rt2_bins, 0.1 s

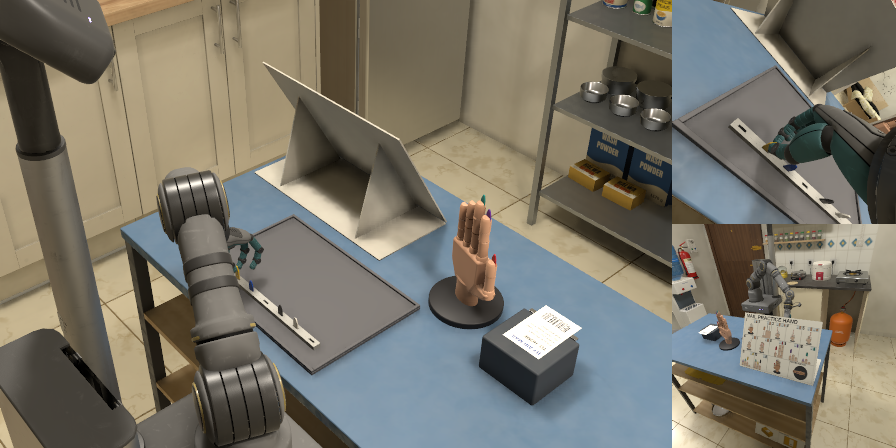R 349 440 44, 0 1 -100, 100 0 0, 10, tips 18 35 104, 18 46 103, 4 68 106. Base. Camera -349 -677 1111, 52 61 -59, 76 -65 0

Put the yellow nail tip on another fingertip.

0 129 128 137 128 128 128 255 128 128 128 128 128 128 128 128 128 128 128 128
